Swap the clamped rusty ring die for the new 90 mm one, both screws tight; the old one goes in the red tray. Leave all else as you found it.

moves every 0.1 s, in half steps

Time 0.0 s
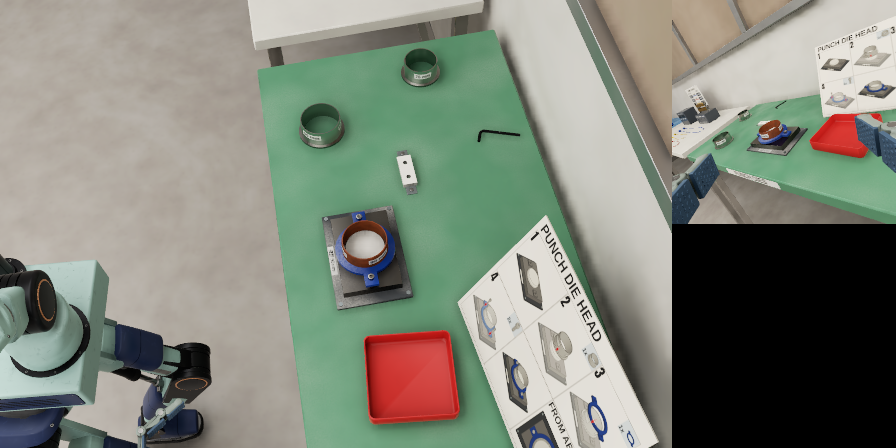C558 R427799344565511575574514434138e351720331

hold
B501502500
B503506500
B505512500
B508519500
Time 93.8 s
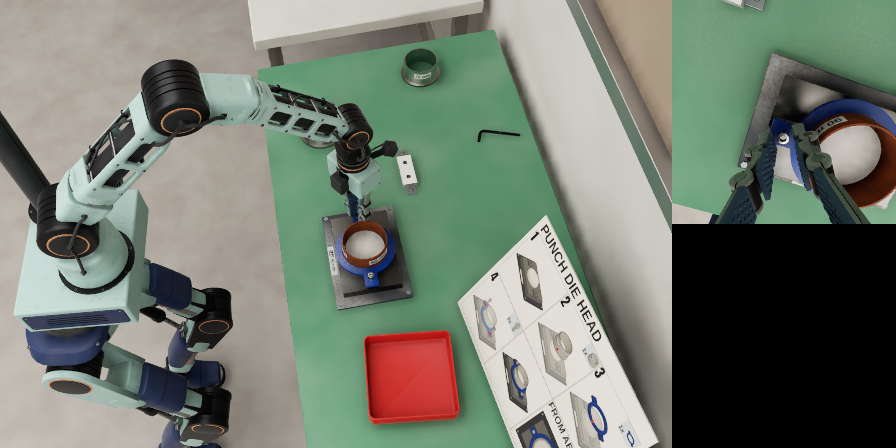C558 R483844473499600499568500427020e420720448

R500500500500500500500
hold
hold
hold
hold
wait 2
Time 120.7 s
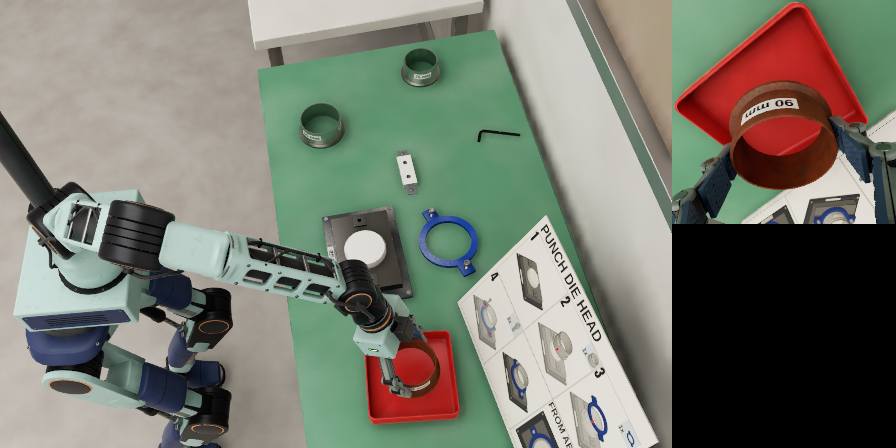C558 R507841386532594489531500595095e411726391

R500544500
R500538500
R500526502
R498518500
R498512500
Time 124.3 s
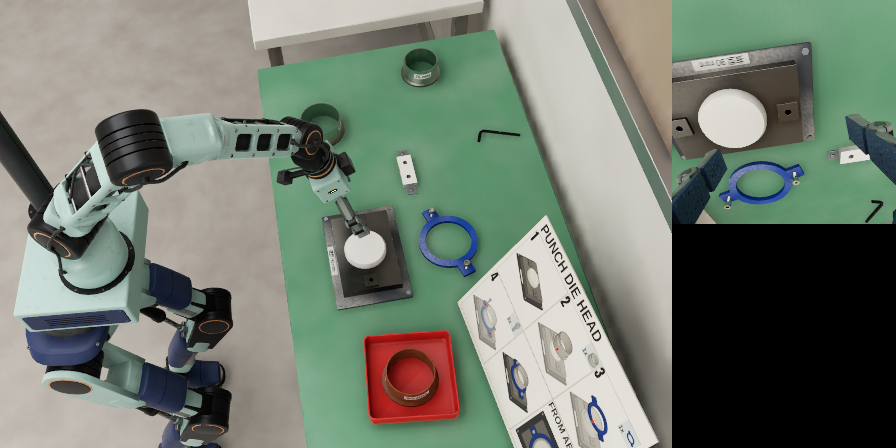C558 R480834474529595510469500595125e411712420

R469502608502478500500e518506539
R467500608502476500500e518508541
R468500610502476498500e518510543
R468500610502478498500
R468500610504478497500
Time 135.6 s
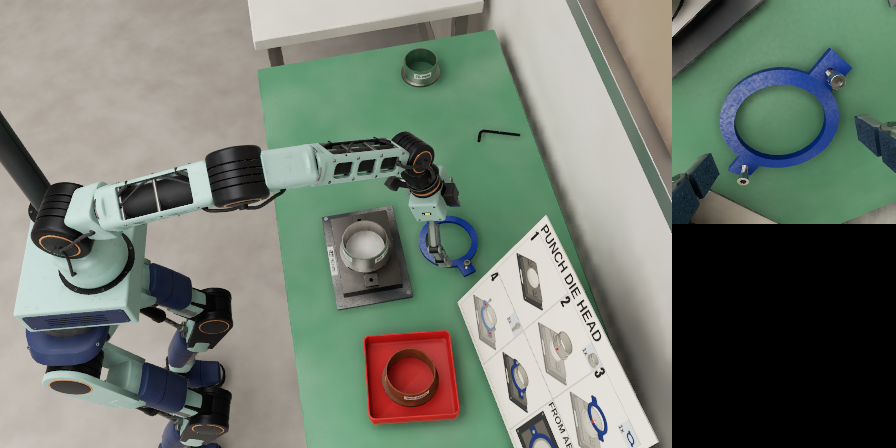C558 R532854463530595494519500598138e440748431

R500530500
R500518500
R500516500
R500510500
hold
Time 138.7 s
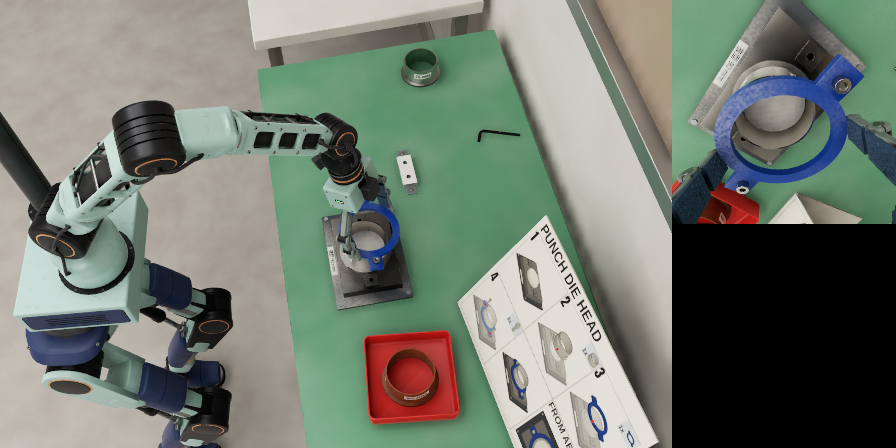C558 R489833455519598491547500588124e414714425

R491528498e511510502
R498518500e509508502
Re504502501
R500498500
hold
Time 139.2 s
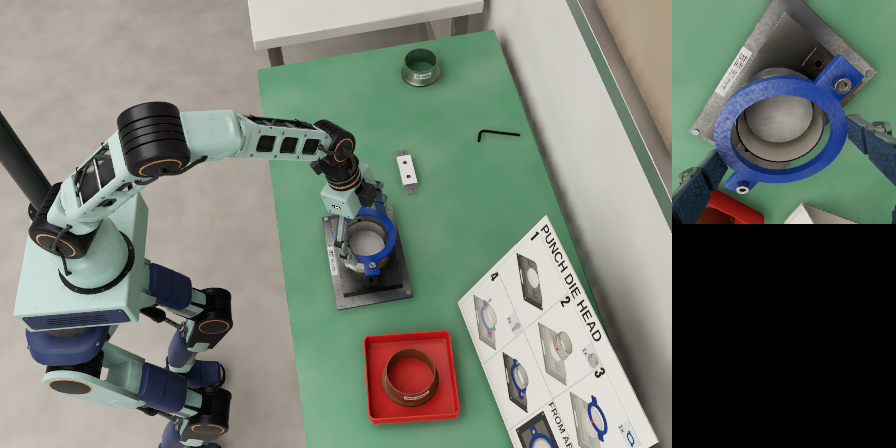C558 R488837455518598490547500588124e416715425

R502502500
R502510498
R503516495
R502514498
R498508502
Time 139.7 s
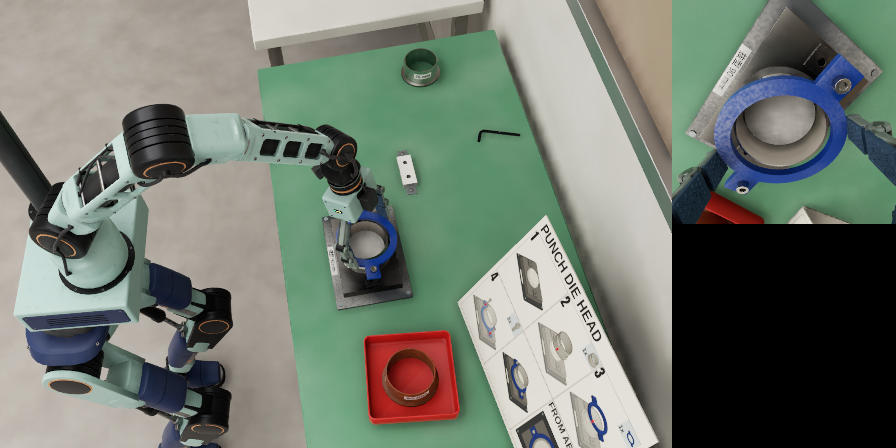C558 R488840454518598490547500588124e417716425

R494504503
R494504503500500498500
R496506501497500494500
R496508501494500491500
R500510502494500489500
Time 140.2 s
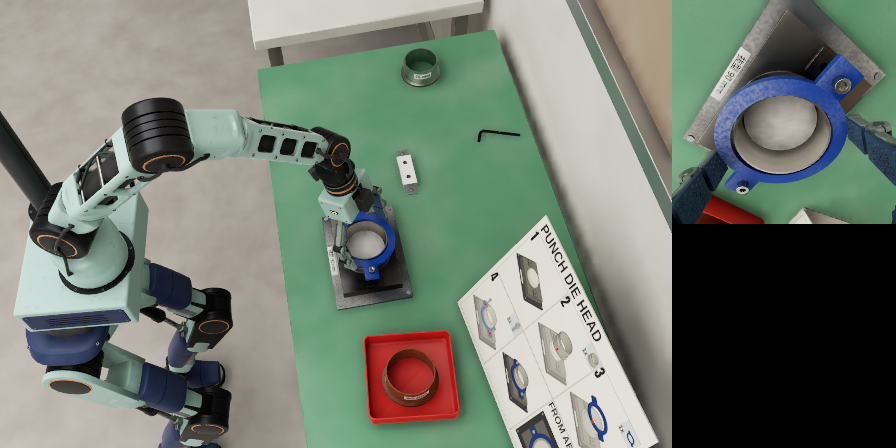C558 R487842455521597489547500588124e417715428

R502510500494500489500
hold
hold
R500500500
hold
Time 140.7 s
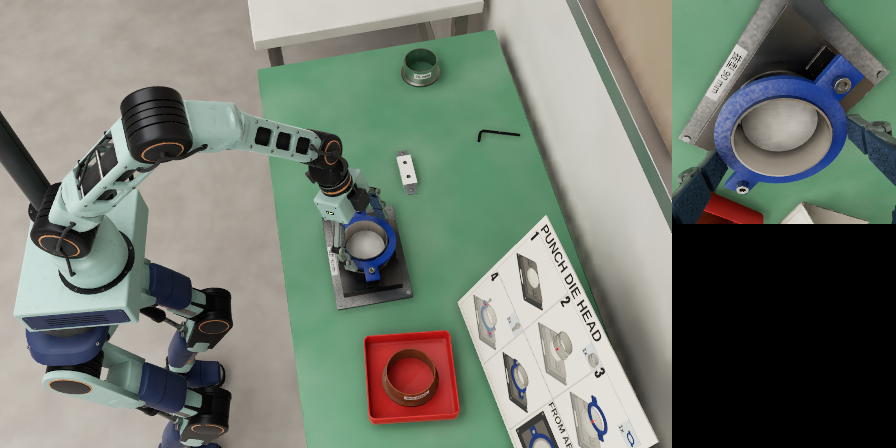C558 R487843455527595486547500588124e416715431

hold
hold
R498510500
R496520501
R496522501
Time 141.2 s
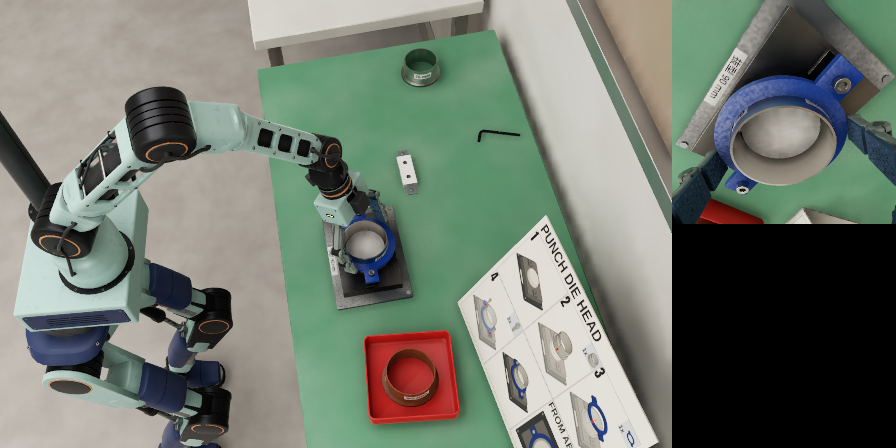C558 R487846455527595486547500588124e417716432

R498518500
R500518500
R500516500
R500508500
hold
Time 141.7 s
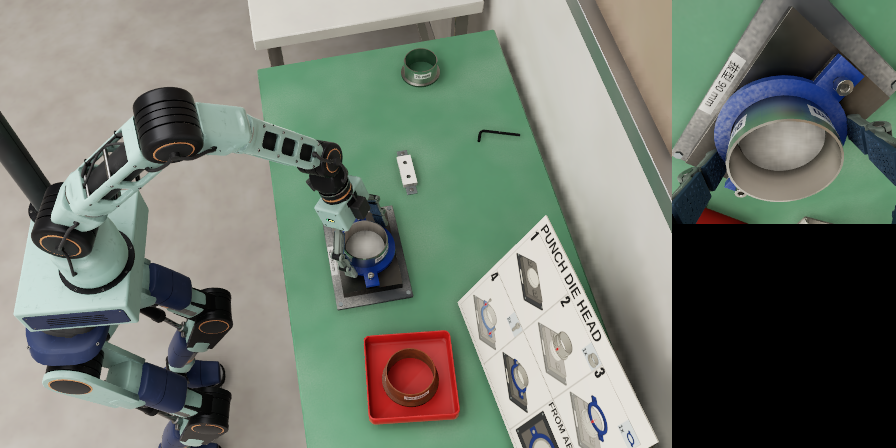C558 R487850455527595486547500588124e420718433

R500500500
hold
R500500500500500500514
hold
hold
hold
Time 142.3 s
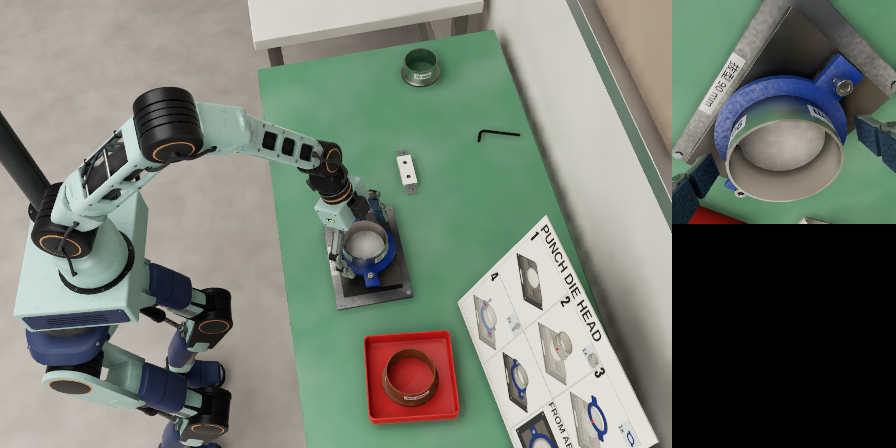C558 R487850455527595486547500588138e420718433

hold
hold
R500482500
R500460500e481482483
R498442500e470476481
R500436498500498500500e466474484
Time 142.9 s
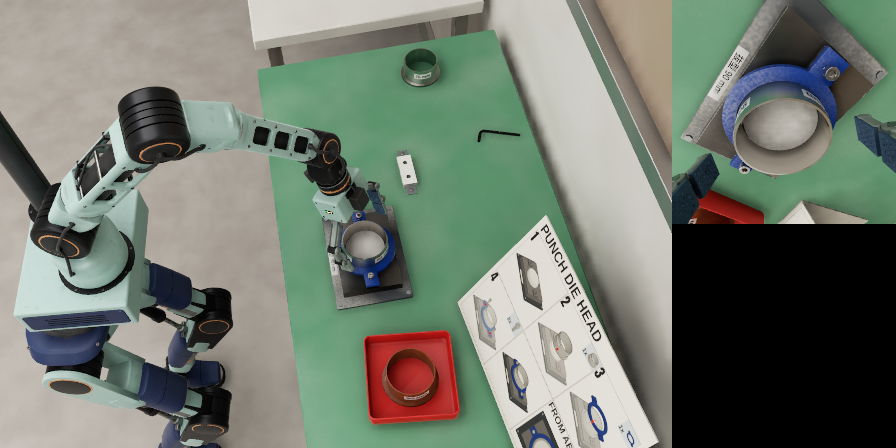C558 R487841455527595486547500588138e416714431

R500442498496488503500
R501458494493472507460
R504476487490448514460
R503486483487428517460
R502494479485416519460
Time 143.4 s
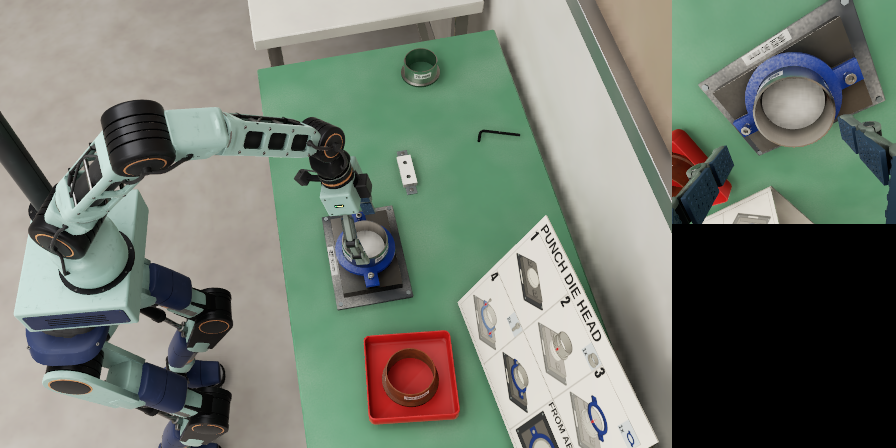C558 R487832452523597489503511599106e411712423

R504498479483406519460e516526444
R504500477486402521460e517532440
R504500477487402519460e516532444
R504500477489400518460e514532446
R504502477491402516465e513536449
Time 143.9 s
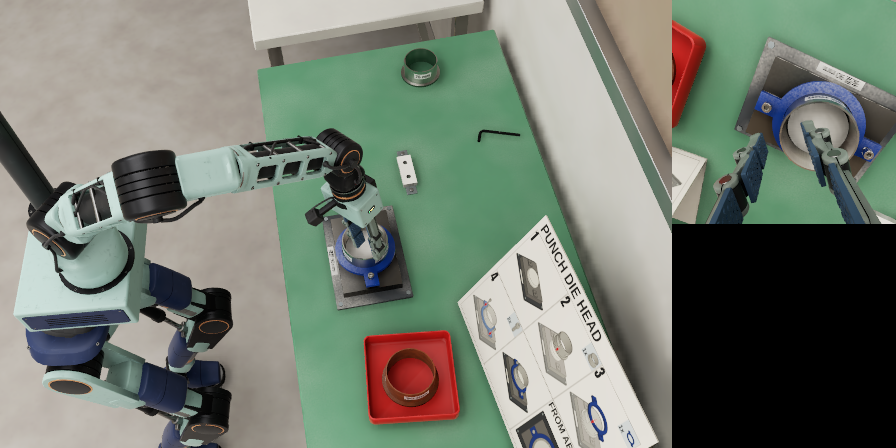C558 R488832446513599493420515558034e415720408

R502502477493402516500e511538449
R502502477495400515500e511540453
R504502477496402513500e512540455
R504504477498400513500e512544457
R502506479500400512500e511544461
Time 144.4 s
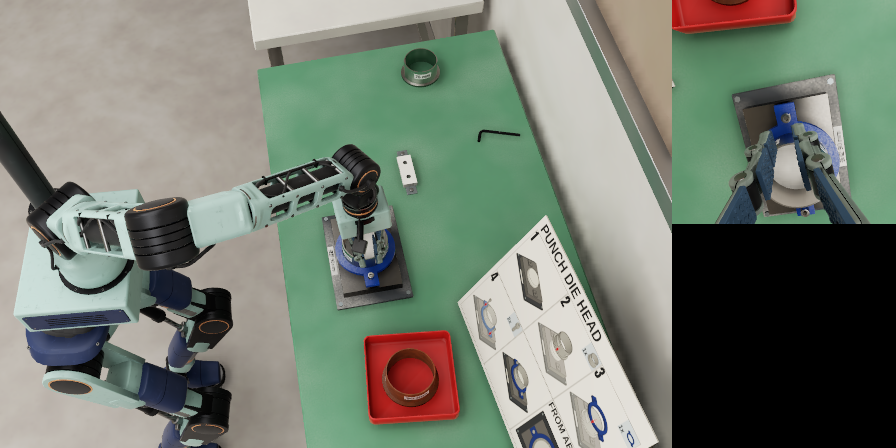C558 R489832440505600497403504477020e418731395

R503512483502404510500e512544467
R502524487501408506500e513544473
R500534492501414504500e514544477
R501532496500436502500e511536484
R500526498500458500500
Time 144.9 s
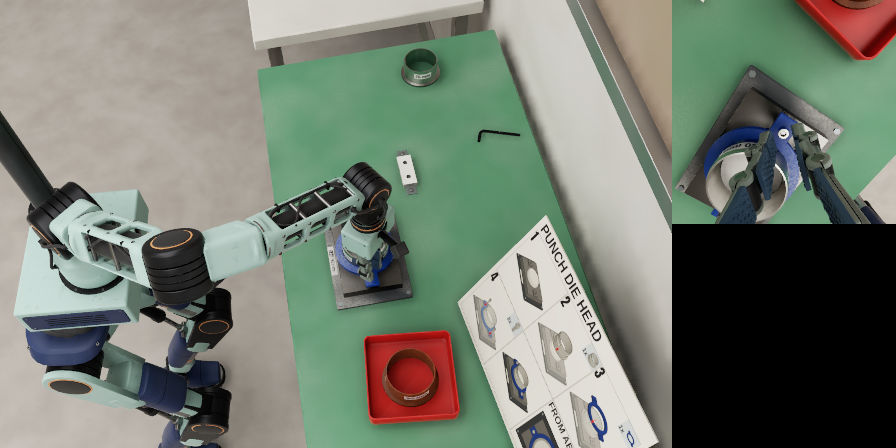C558 R490839437499600500452499412020e422742388

R500514500500478498500
hold
R500500500
hold
hold
R498508502500500502500
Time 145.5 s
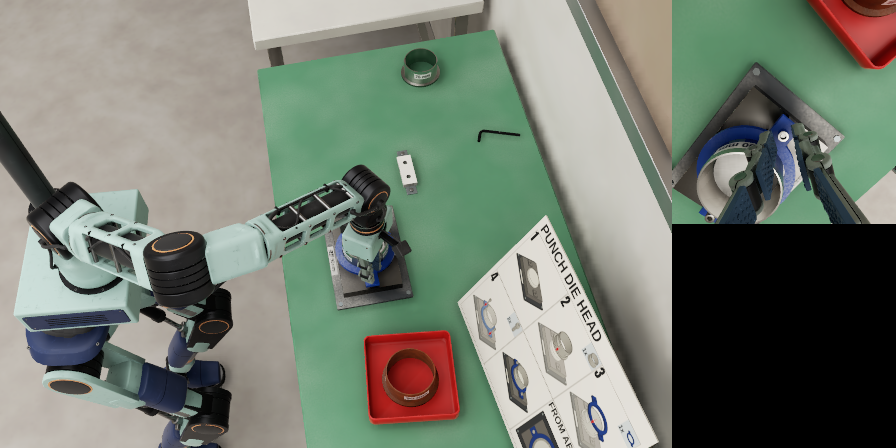C558 R489840437500600500457500410020e422744387

R496516503
R498518502
R498514500
R500508500
hold
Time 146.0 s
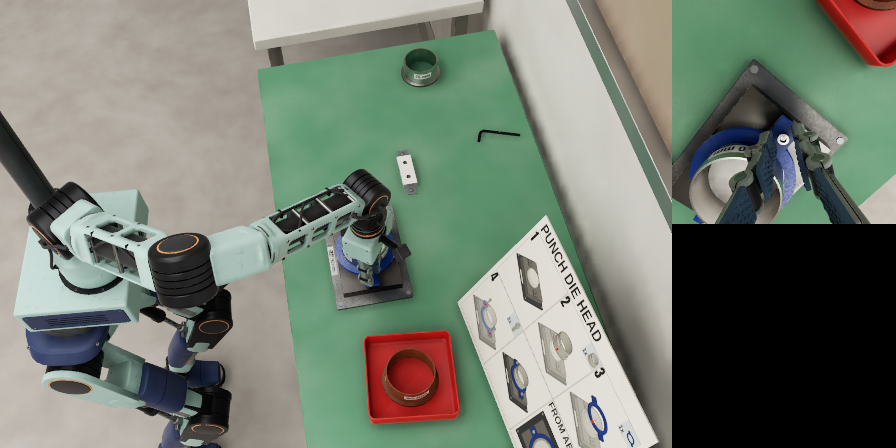C558 R489844438499600500457499410020e423745387

hold
R500500500500500500486
hold
hold
hold
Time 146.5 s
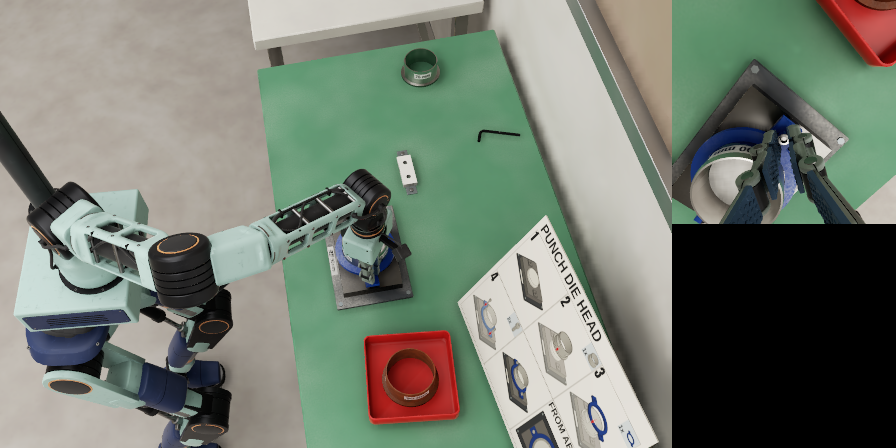C558 R489844438499600500457499410011e423745387

hold
hold
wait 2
R500500500500524500500
R500500500500552500500
R500500500498582500500e498482513
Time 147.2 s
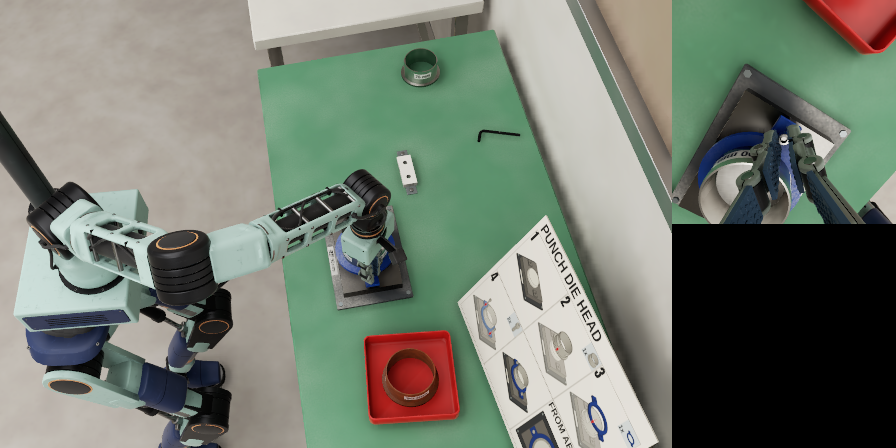C558 R489844438499600500446500416010e423744388

R500500500498606500500
R500500500498616500500
R500500500498618500500e497470527
R500500500498616500500
R500500500498616500500
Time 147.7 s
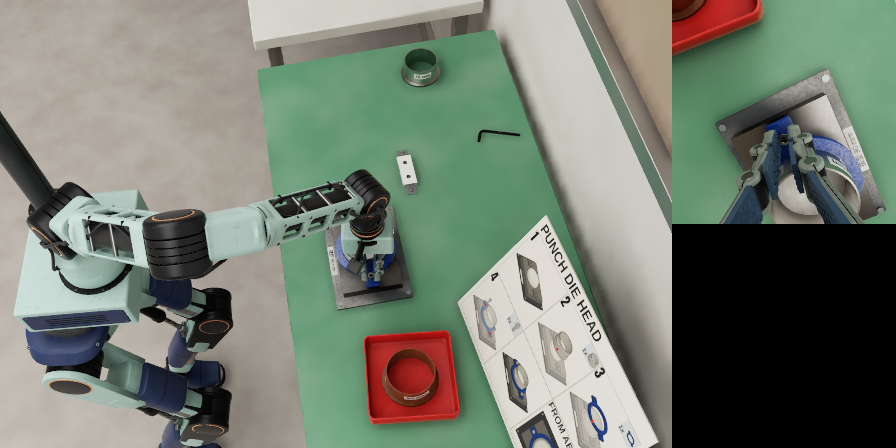C558 R489844438500600500401499513010e422736395

R500500500498618502500e500472531
R500500500498616502500
R500500500498614500500
R500500500498616500500e498478533
R500500500498620500500
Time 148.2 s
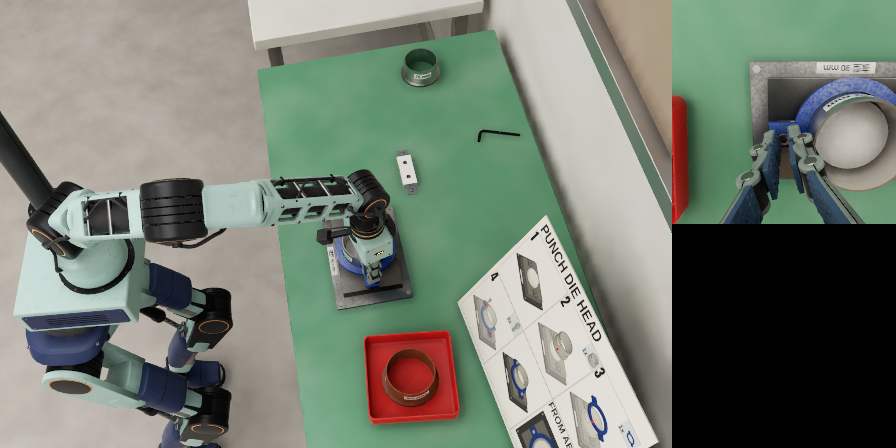C558 R489844438499600500458499591010e422729404

R500500500498616500500
R500500500498614500500e499482537
R500500502498616500500
R500500502498618500500
R500500502498616500500e501486536
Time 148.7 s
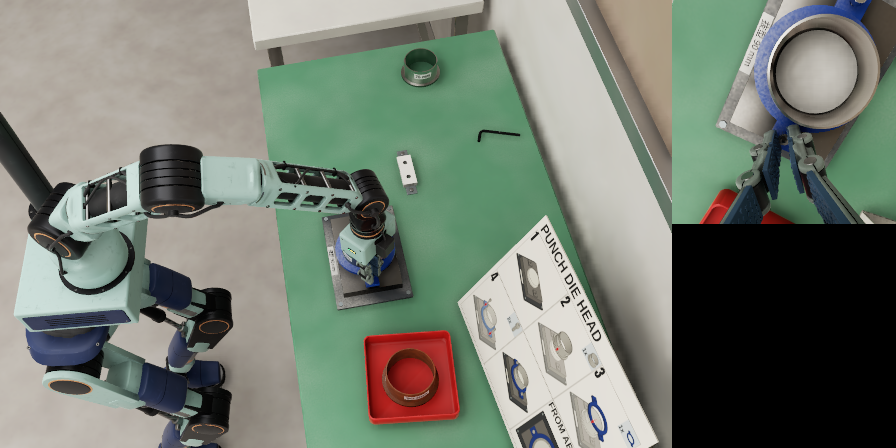C558 R489844437499600500571500570010e422724414

R500500502498618500500
R500500502498614500500
R500500502498618500500
R500500502500618500500e499492537
R500500502500618500500
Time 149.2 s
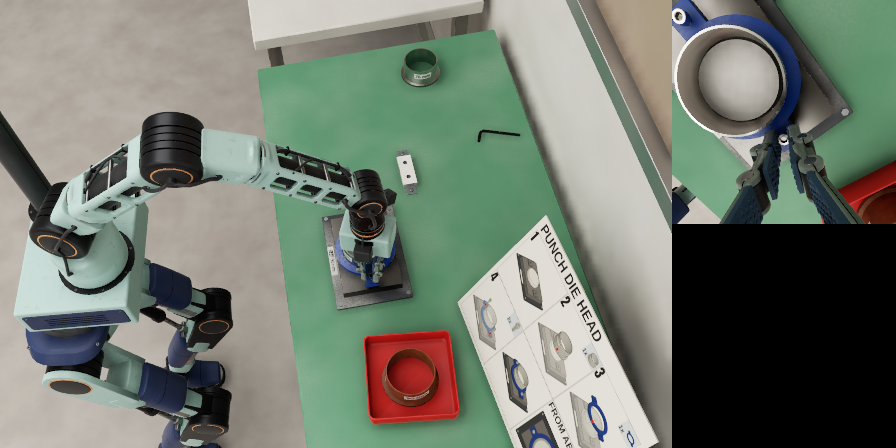C558 R489844437499600500594501465010e421721425

R500500502498612500500
R500500502498594500500e499496529
R500500502498562500510
R500500502500508500505
R500500502500460500500
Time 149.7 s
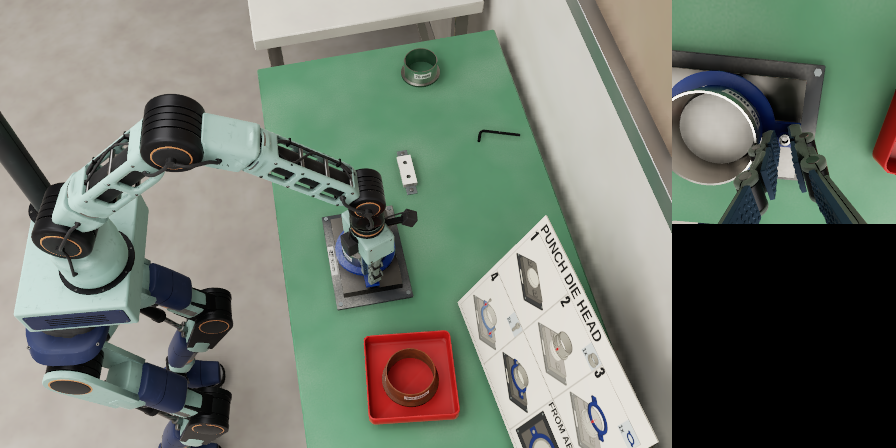C558 R489844438499600500550500413014e421720431

R500500498500420500500
R500500498500394500500
R500500498500382500500e502508457
R500500500502380500500
R500500498502382500500
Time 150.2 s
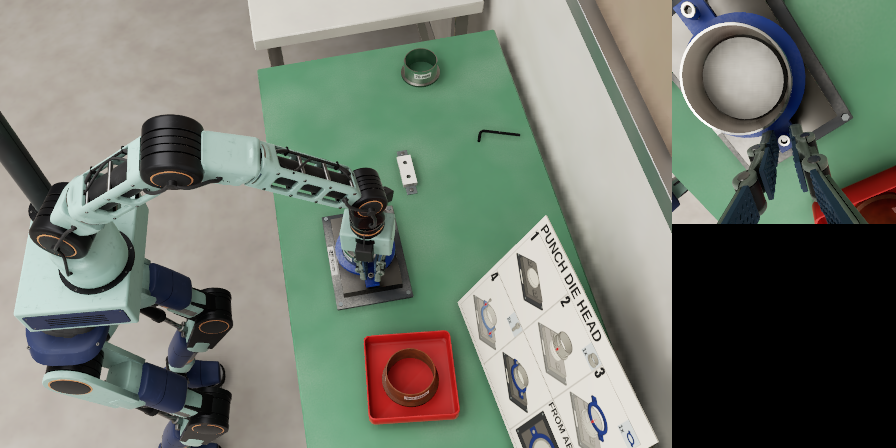C558 R489844438499600500600501494016e421721422

R498500500500384500500
R500500500500384502500e502516459
R500500500502382502500
R500502498502384500500
R500500500502382500500
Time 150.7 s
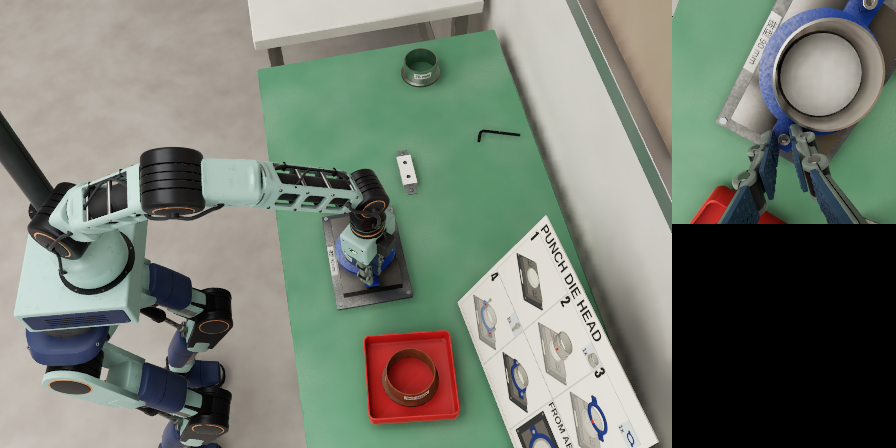C558 R489844438499600500558501581016e422725412

R500500500502384500500e502522459
R500502498500384500500
R500500500500384500500
R500500502502382500500e503528461
R500502500502384500500
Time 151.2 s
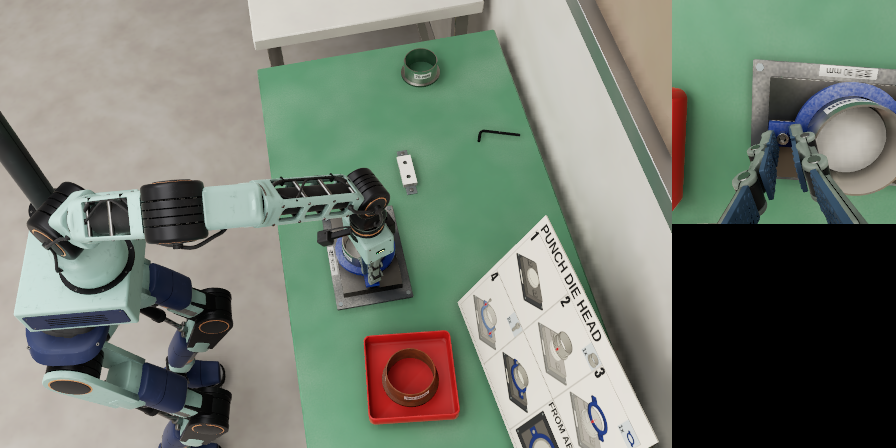C558 R489844438499600500443500582016e422731401

R500502498500382500500
R500500500500384500500e504530467
R500500500502384500500
R500500498502382500500
R498500502500380500500e503532473
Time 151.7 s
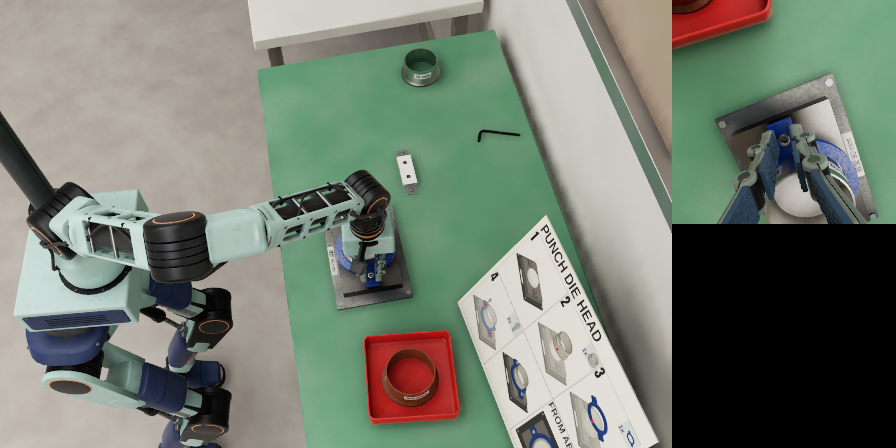C558 R489844438499600500401499483016e423738392

R500500500500384500500
R500502498502390500500
R500500500502408500500
R500500502500438500491e502520487
R500500500500488500500
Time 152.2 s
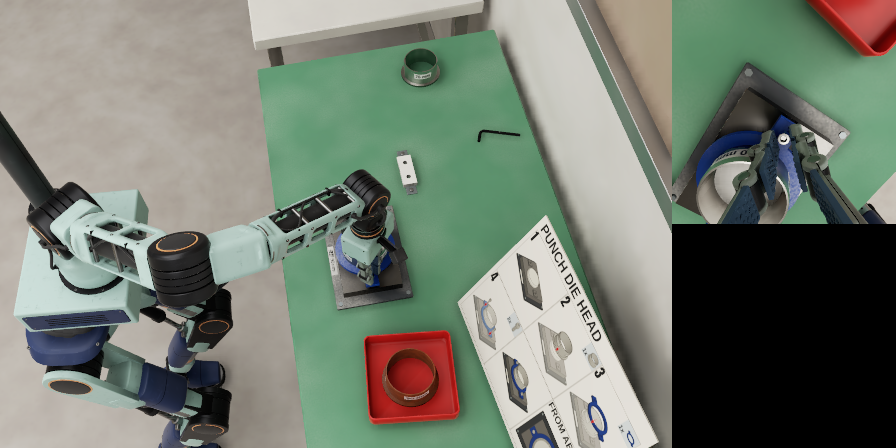C558 R489844438499600500448500415015e423745387

R500500498500538500500
R500500498498580500500
R500500500498608500500e500472522
R500500498498616500500
R500500498498616500500
